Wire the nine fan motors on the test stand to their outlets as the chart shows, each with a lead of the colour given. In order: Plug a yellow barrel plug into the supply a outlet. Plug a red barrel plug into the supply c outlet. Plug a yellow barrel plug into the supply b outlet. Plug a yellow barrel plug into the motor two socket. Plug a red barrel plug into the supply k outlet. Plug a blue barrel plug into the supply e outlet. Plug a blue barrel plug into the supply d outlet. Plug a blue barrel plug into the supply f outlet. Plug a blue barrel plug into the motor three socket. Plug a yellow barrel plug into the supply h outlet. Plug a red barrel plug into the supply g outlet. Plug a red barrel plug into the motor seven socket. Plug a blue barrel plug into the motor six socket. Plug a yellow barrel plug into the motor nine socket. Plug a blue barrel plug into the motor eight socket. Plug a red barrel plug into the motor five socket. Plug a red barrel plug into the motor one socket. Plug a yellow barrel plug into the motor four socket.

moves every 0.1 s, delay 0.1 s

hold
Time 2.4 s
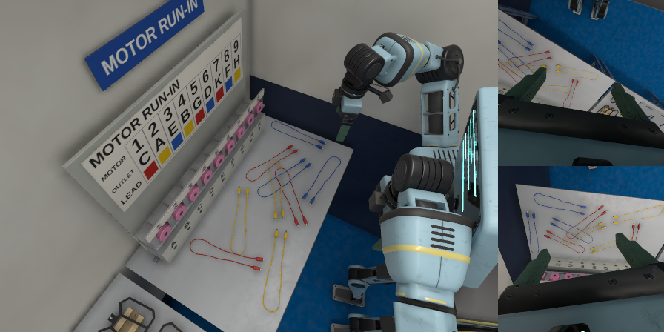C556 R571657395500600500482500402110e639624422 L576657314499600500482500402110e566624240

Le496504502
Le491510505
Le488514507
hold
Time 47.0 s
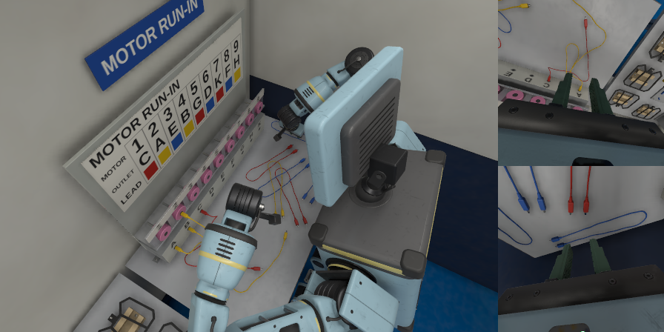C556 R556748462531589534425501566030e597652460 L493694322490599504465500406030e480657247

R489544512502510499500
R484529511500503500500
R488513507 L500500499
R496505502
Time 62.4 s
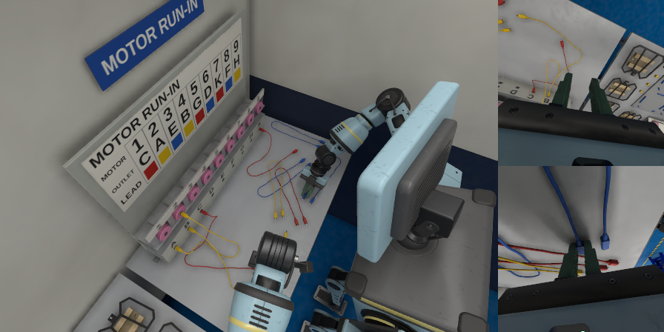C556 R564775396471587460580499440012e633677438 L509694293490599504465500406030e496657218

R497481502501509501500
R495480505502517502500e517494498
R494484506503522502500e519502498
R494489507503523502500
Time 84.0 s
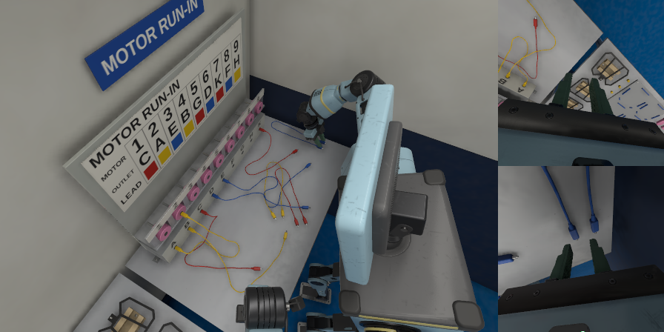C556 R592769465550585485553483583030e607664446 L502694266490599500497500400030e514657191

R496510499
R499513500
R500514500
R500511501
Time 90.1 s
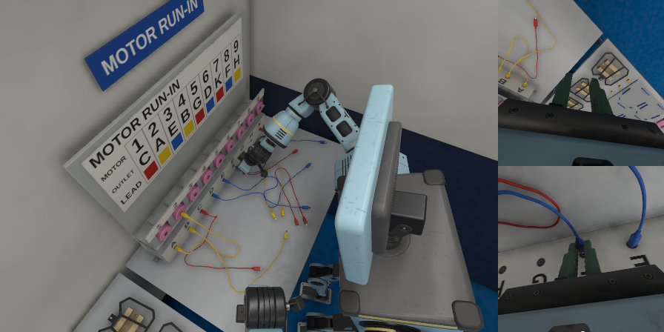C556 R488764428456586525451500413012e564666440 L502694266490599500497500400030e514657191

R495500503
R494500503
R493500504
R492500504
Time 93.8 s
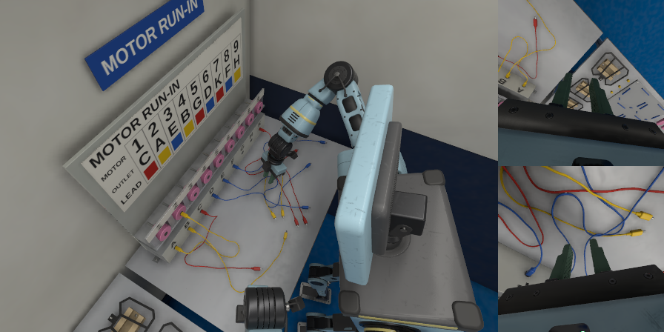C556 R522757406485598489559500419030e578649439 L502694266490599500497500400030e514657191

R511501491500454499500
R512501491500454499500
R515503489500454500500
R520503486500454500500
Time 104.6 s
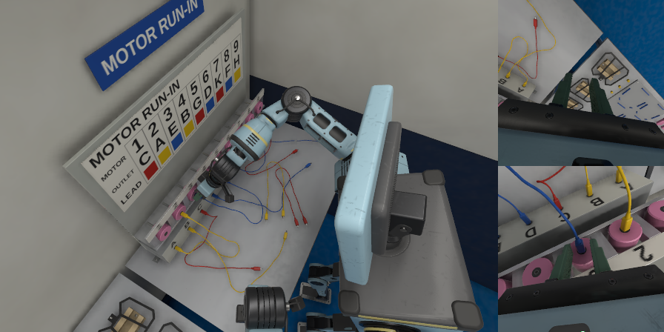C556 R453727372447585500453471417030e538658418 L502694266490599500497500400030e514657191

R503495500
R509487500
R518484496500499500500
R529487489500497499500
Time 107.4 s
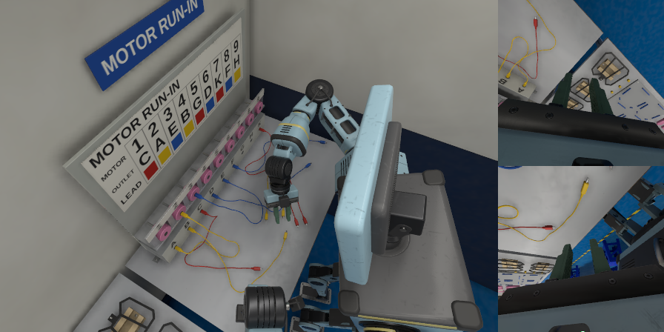C556 R531733349511587452597500523030e562669440 L502694267490599500497500400030e514657191

R499500501 B514498455
B518498442
B520498435
B520497434
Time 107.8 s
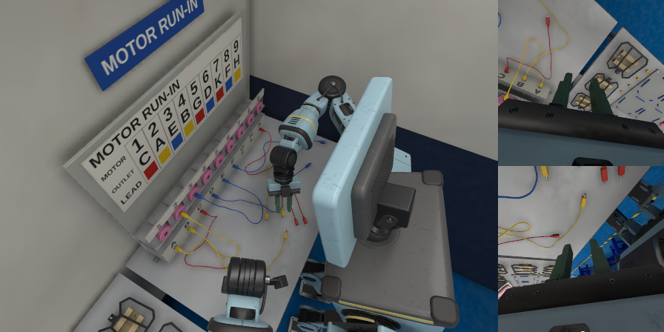C556 R533733360504587450600500509030e575669445 L492694283490599502483500402030e497657204

B519497439
B515498449
B511499463
B506499481
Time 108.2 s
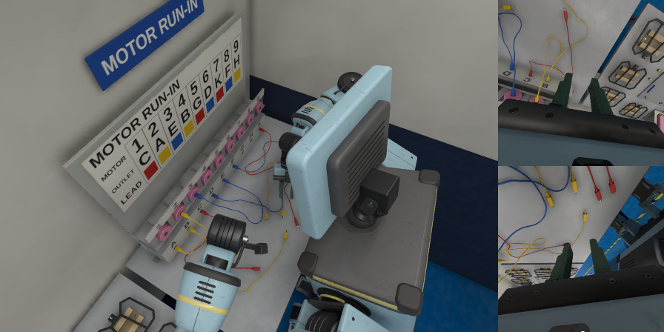C556 R536733374496587450600500492030e593669450 L483694305490599503466500406030e473657227

hold
hold
hold
hold
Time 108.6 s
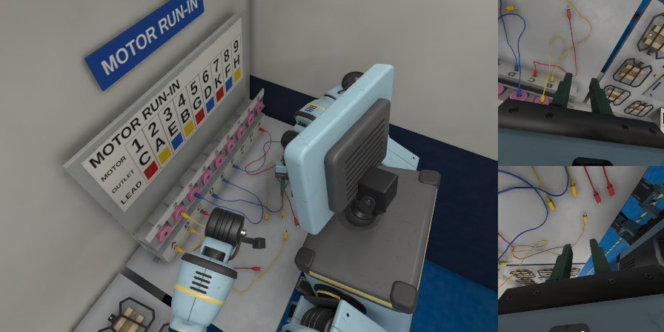C556 R537733375495587451599500490030e597669450 L483694307490599504464500407030e469657232

hold
R500512501e496500499
R500526501e492501499
R500540502e486503498
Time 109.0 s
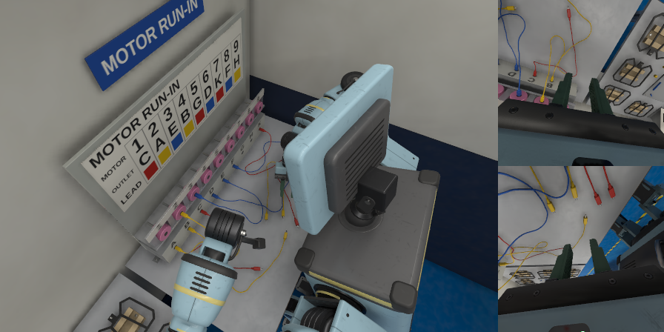C556 R537737375495587451599500490030e596668450 L483694307490599504464500407030e469657232

R500549502e482505498
R500555502e476506497
R500553502
R501544502
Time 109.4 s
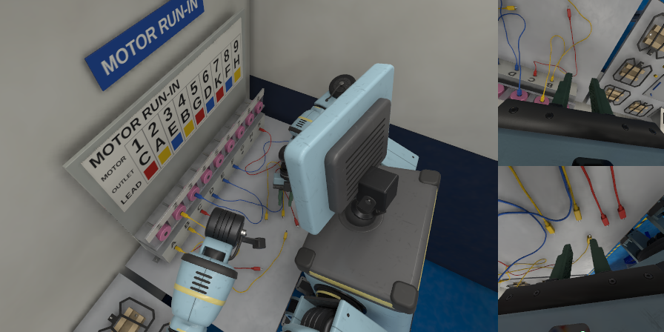C556 R537758376495587450600500490030e588671449 L483694307490599504464500407030e470657232

R500531501
R500516500
hold
hold
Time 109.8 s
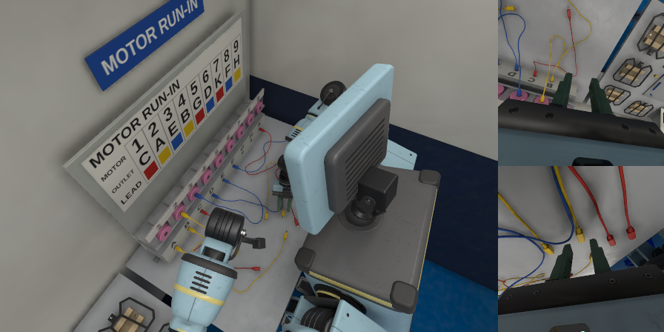C556 R537769376495587450600500490030e583677448 L483694307490599504464500407030e469657232

hold
R500502498500501500490
R501505496
R501507496500501500500
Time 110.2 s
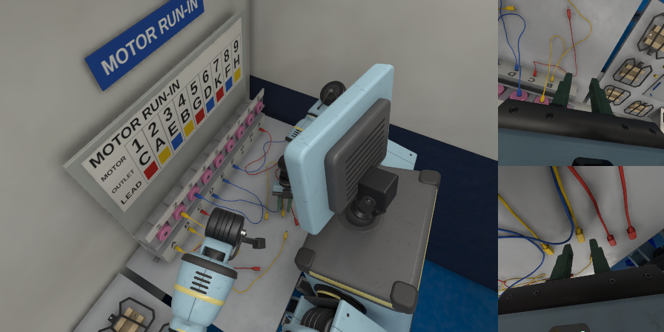C556 R537770375494587450599500489022e582677448 L483694307490599504464500407030e469657232

R500508498
R500510500
R500510500
R500506500
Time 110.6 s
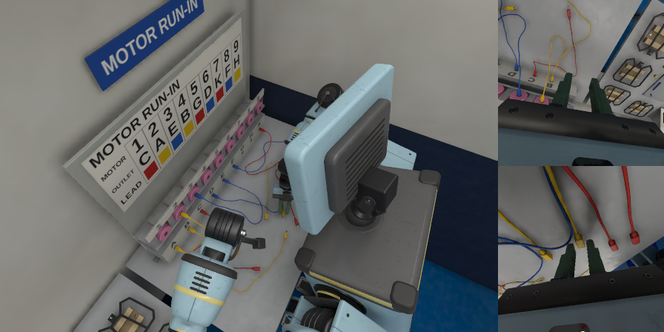C556 R537774374494587451599500488020e580679448 L483694307490599504464500407030e469657232

hold
hold
R500500500500500500480
hold
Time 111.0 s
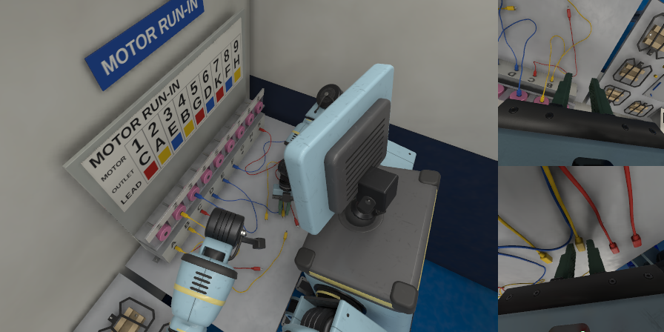C556 R537775374494587451599500489018e580679447 L483694307490599504464500407030e469657232

hold
hold
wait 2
R500493501
R499487502501502500500
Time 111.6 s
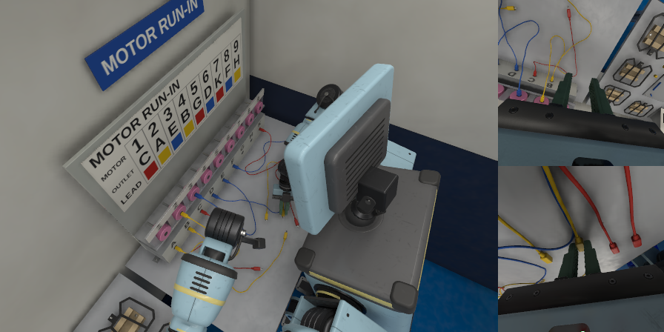C556 R537774374494587451599500489012e580679447 L483694307490599504464500407030e469657232

R497484511503509499500
R495485521507517498500
R494489529513522495500e507480500
R494494533518525493500e502488499
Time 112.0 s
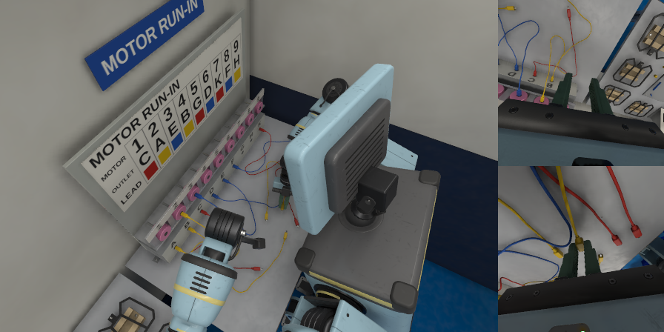C556 R536768381488590459596500471012e584674448 L483694307490599504464500407030e469657232

R493497539518529491500e502492500
R490496552513537492500e512493502
R488495563508544494500e522497504
R490496568504548497500
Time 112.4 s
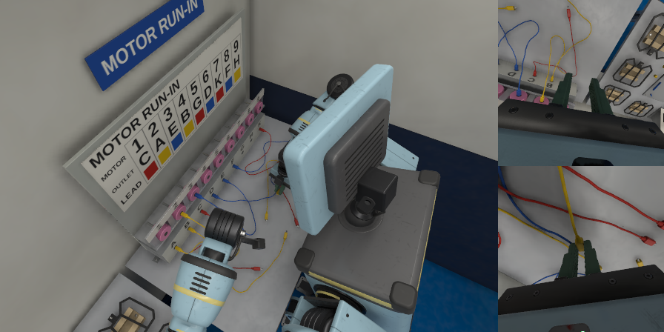C556 R532766400487598486571500430012e587669449 L482694307490599504464500407030e469657232

R491497570501548500500
R493499570500548503500
R492498568500546508500
R487498564502542518500e534516502
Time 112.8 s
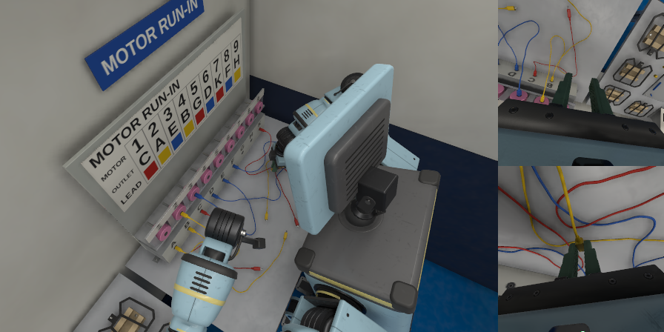C556 R529765430480598499507501400012e600670451 L483694307490599504464500407030e469657232

R481497561504537524500
R474497560505531521500
R467498555505523513500e477496500
R465498541503512506500e464489499
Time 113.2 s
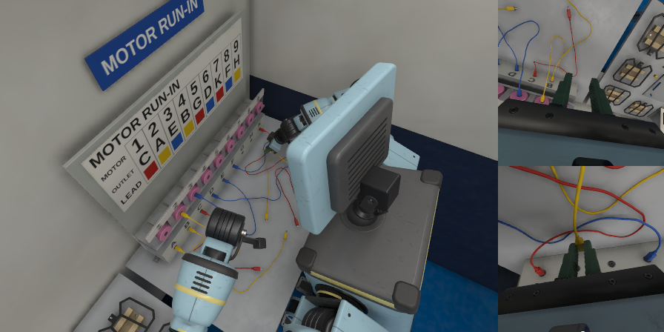C556 R520764456458588521456500410012e609676451 L483694307490599504464500407030e470656232

R471498525
R485499510
hold
R500500500
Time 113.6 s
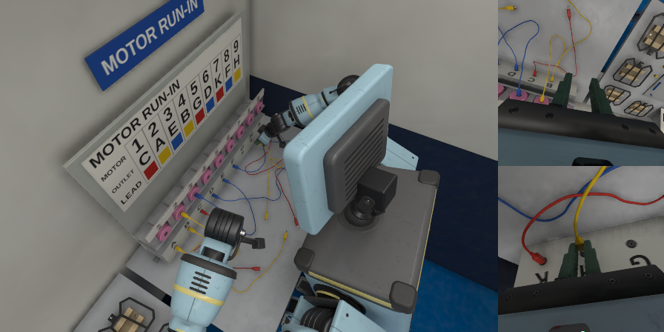C556 R511764466457587525450500413012e598673451 L482694307490599504464500407030e469657232

hold
hold
hold
hold
R500500499
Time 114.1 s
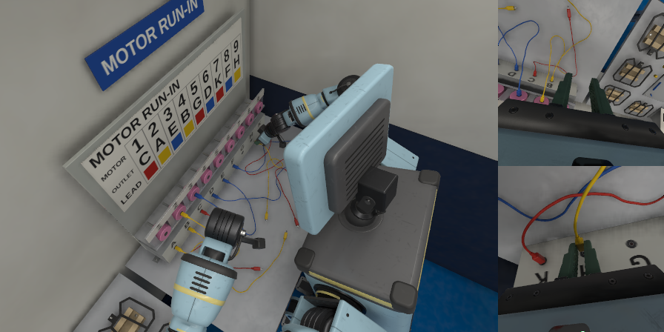C556 R511764466457587525451501413012e598673451 L483694307490599504464500407030e469657232

hold
R500500499
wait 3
R499501501
R497501502499500499500
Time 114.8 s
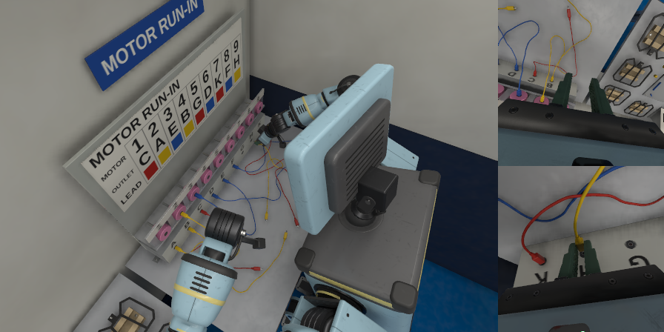C556 R511764466457587525451501413012e598673451 L483694307490599504464500407030e469657232

R495501502499500498500
R494500503
R495500503
R495499503
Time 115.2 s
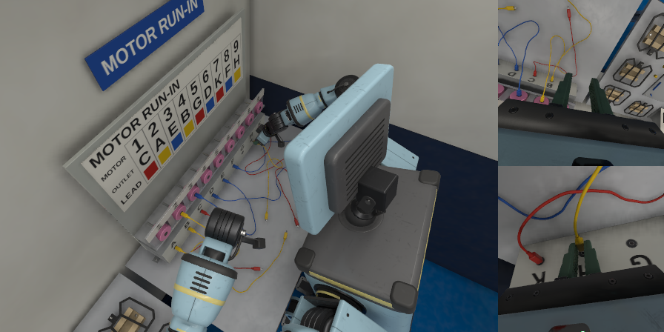C556 R509764467458588524451501413012e595672450 L482694307490599504464500407030e469657232

R495500502
R494500503
R493500504
R492500504
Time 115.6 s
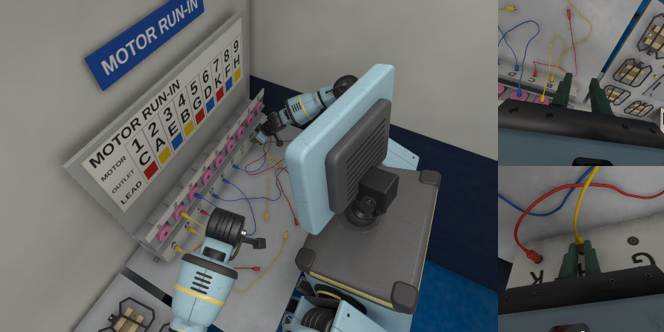C556 R508764467459588524451501413012e593672450 L483694307490599504464500407030e469657232

R491500505
R490500506
R488500506
R499501501500500500500
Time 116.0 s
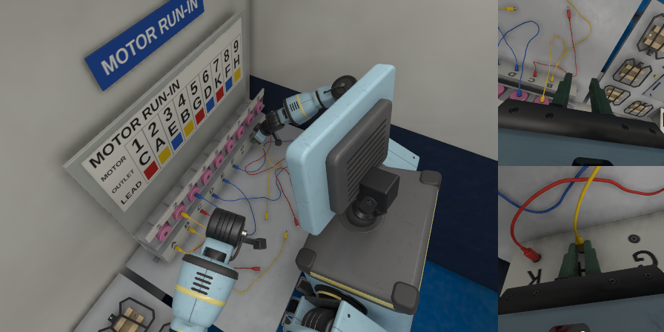C556 R506764468460588524451501413012e591672450 L483694307490599504464500407030e469657232

R499501501501500501500
hold
hold
hold
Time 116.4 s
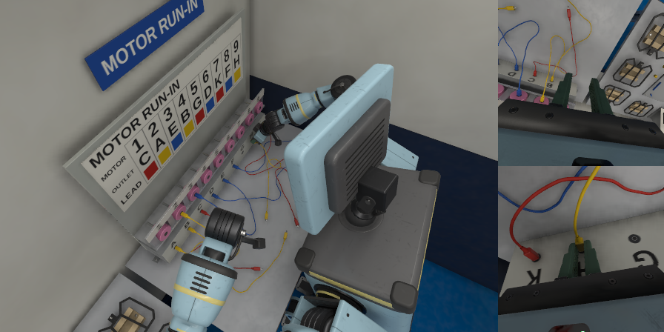C556 R506764468459588524451501413012e591672450 L483694307490599504465500407030e469657232

hold
R499500499500500501500
R500500499
R501500499500499501500
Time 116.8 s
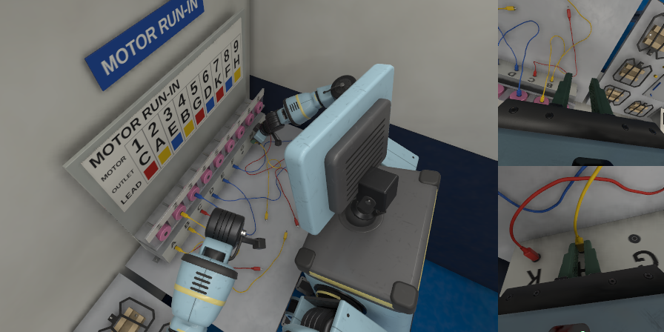C556 R506764468459588524450501413012e591672450 L483694307490599504464500407030e469657232

hold
hold
R501500499500500500518
hold
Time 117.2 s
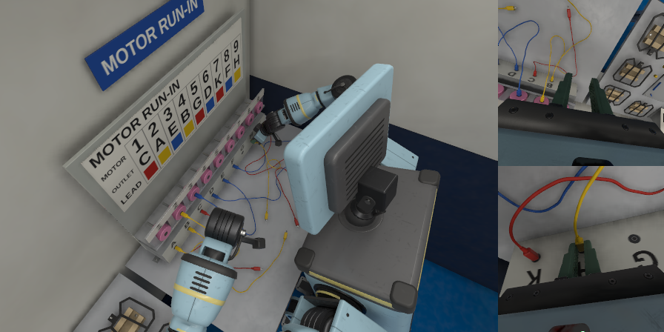C556 R506764468458587524451501413012e592672450 L482694307490599504464500407030e469657232

hold
hold
R502495498
R506487496
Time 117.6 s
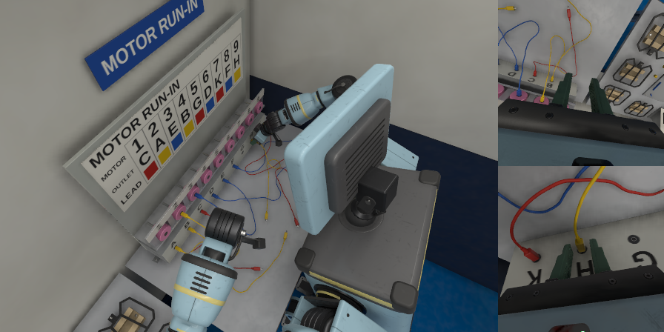C556 R507764468458587524451501413030e592672450 L483694307490599504464500407030e469657232

R515483490500499500500
R525486482500496499500
R535490469498488495500
R544494456496478489500
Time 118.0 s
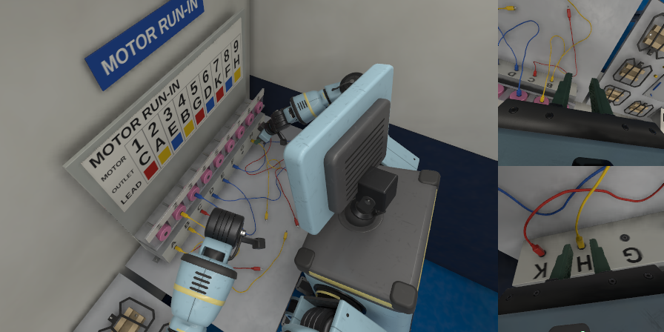C556 R513758463458588523453501412030e601669451 L482694307490599504464500407030e469657232

R544497447496469483500e527496498
R538499444496463477500e503491498
R527500443498458479500e484487498
R515500442500453487500e481489499
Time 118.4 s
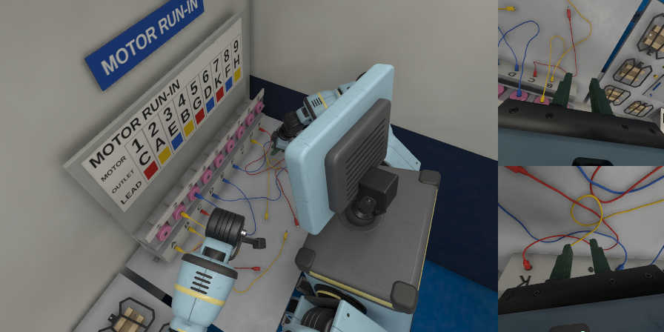C556 R530756442473596504493502400030e611667450 L483694307490599504464500407030e469657232

R509502441501451495500
R505504440500451499500
R507505437499452500500
R513505434499452500500
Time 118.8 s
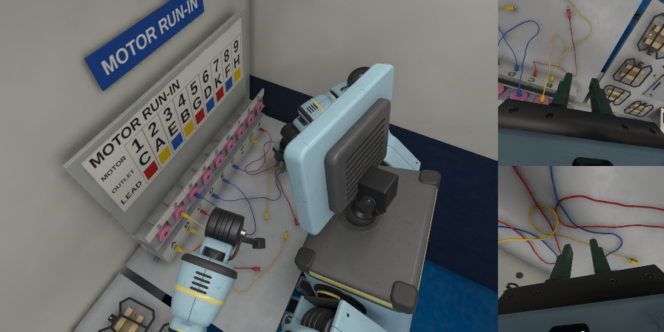C556 R535757417486599491560501420030e602663449 L483694307490599504464500407030e469657232

R519507432494454502500
R522508433484457505500
R523510435477459504500e486523502
R523512437476460502500e475529499
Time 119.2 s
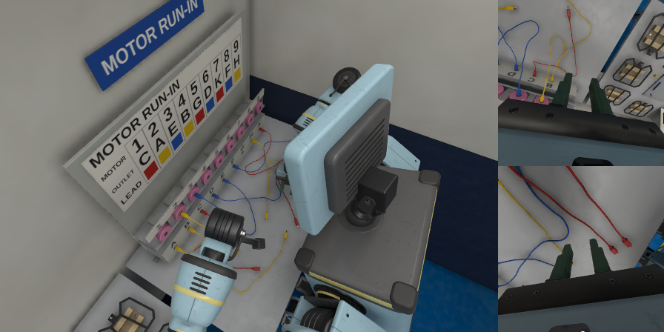C556 R542760389494596474597499476030e589663448 L482694307490599504464500407030e469657232

R519516446482468500500e466528495
R513521462491483500500e468523493
R508519478497495500500
R504511492
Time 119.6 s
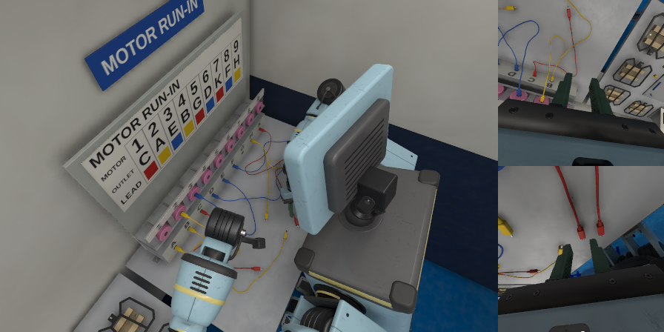C556 R550766367510587452598500522030e577673446 L482694307490599504464500407030e469657232

hold
hold
hold
hold
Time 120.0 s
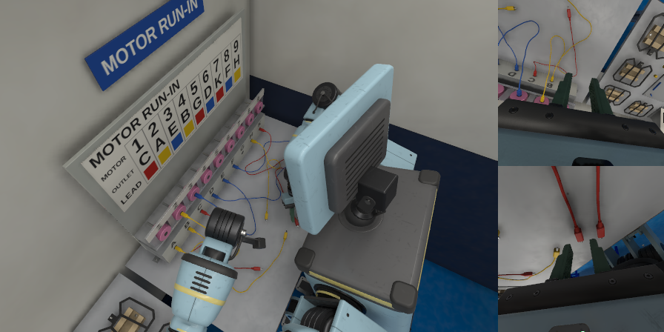C556 R551769365511587451598500522030e574675445 L483694307490599504464500407030e469657232

hold
R499500501
hold
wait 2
R500509499
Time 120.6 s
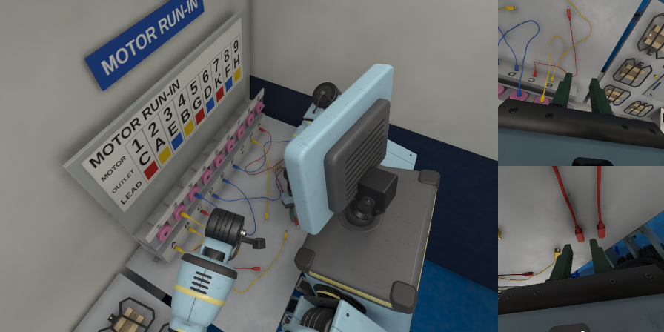C556 R551769365510587451598500522030e574675445 L483694307490599504464500407030e469657232

R500517499500501499500
R501517500
R500511500
R500506500
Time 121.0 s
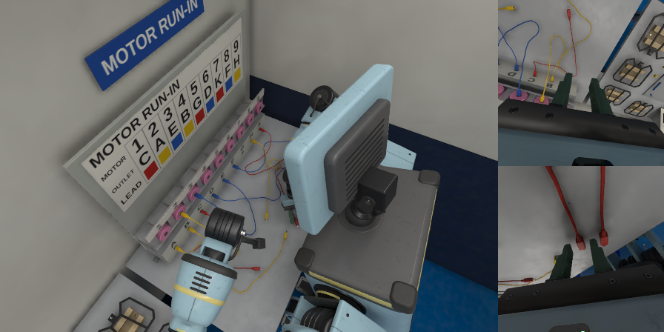C556 R551774365511587451598499521030e572679445 L482694307490599504464500407030e469657232

hold
hold
R500501500500500500470
hold
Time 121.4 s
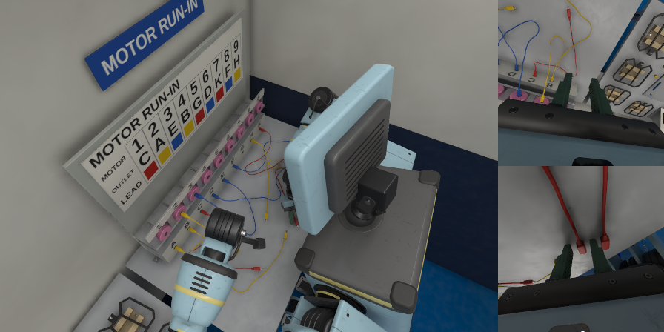C556 R551775365511587451598500521030e572680444 L483694307490599504464500407030e469657232

hold
hold
hold
R500501500
hold
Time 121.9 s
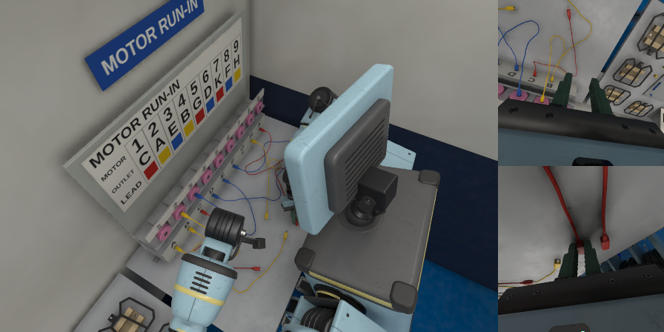C556 R551775365511587451598500521012e572680444 L483694307490599504464500407030e469657232

hold
R500494500
R500487501500501500500
R495483507502508500500
R490485515506517500500
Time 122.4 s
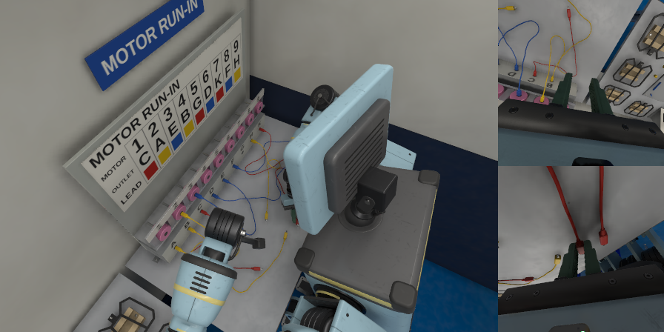C556 R550772365510587451598500519012e573678445 L482694307490599504464500407030e469657232

R488490521511522500500e517490505
R487495525516525499500e512495504
R485497528518528498500e504496501
R481496536517534496500e505496501
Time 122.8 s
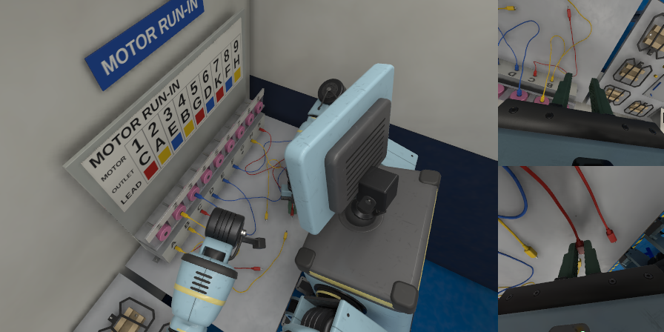C556 R545768375496594467599499485012e579673447 L483694307490599504464500407030e469657232

R477496544513541495500e509495502
R473497550507545497500e518498505
R472498552502547499500e522500506
R472497554501548500500e518498504
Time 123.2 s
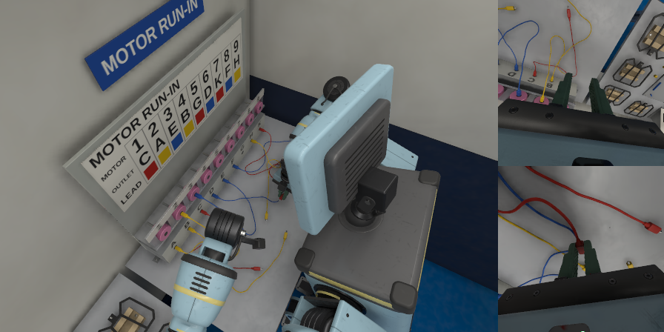C556 R535767394488599487572500431012e584672448 L482694307490599504464500407030e469657232

R472498554500547501500e512499502
R473498552499546505500e510498501
R474499550499544510500e511498502
R474498548501541518500e518508504
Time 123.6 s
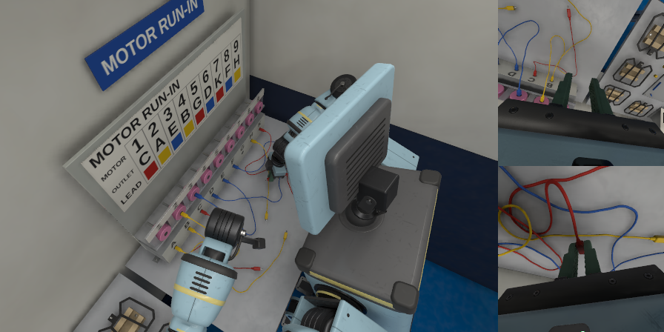C556 R523766416478598498511500401012e590671449 L482694307490599504464500407030e470656232

R472498548504538522500e515515504
R466497549505533519500e493504499
R461498547504526512500e474495495
R462497536503515506500e472494494
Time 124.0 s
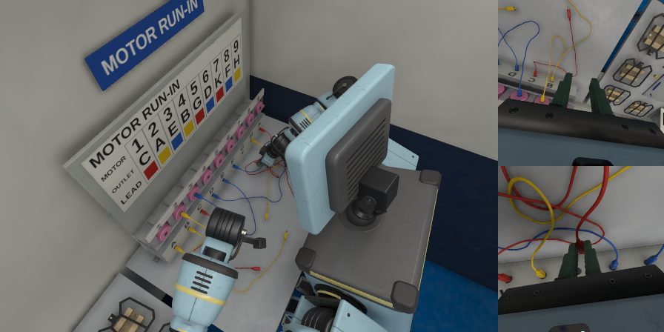C556 R510765438458588520458501409012e593673450 L483694307490599504464500407030e469657232

R471499523e476497494
R485499511
hold
hold
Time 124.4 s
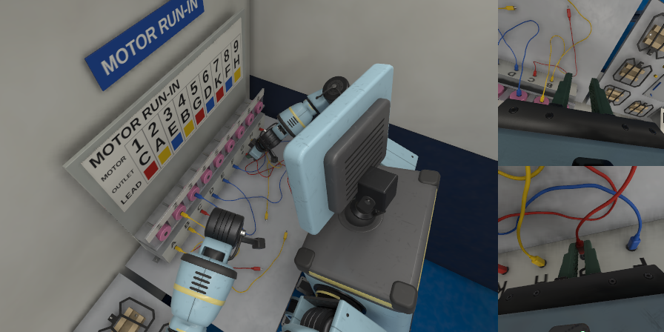C556 R500765447457587525451501413012e583671448 L482694307490599504464500407030e469657232

hold
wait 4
R500501500
R498500501
R496500502499500501500
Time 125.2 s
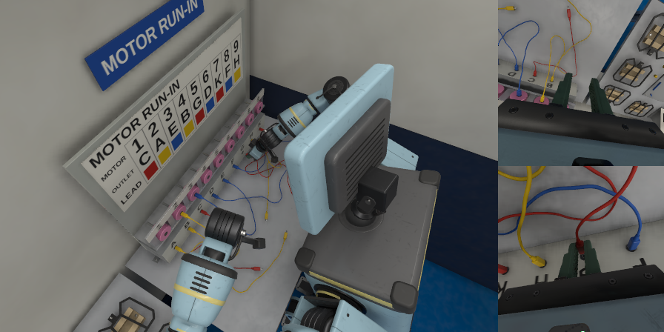C556 R500765446457587525451501413012e583671448 L483694307490599504464500407030e469657232

R495499503
R495500503
R494500502
R495500502
